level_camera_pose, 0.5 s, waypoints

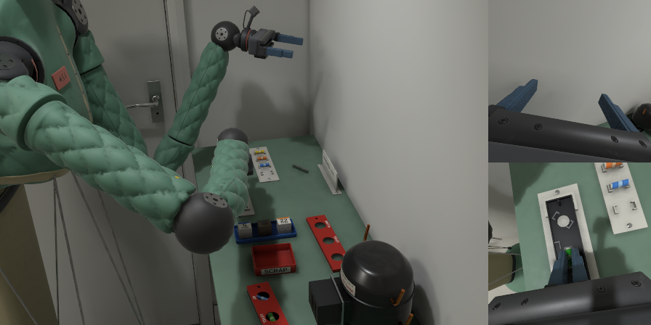R -82 961 1590, -7 88 48, 99 -1 15, 10. L 113 612 1755, 94 11 -31, -31 -3 -95, 110. Camera 986, -2 49 87, 100 5 0
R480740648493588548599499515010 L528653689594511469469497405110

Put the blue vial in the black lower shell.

R480739648493588548599499515025
